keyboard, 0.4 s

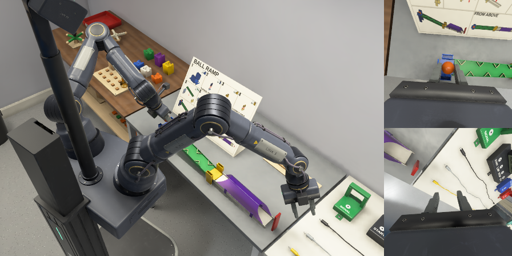R 366 1033 642, 29 93 -23, 96 -29 3, 44. L -122 1075 1152, 31 91 29, 67 0 -74, 30. Base. Camera 2015, -1 70 71, 100 1 0

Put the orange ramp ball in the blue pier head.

L> a2 f17 w1 x30
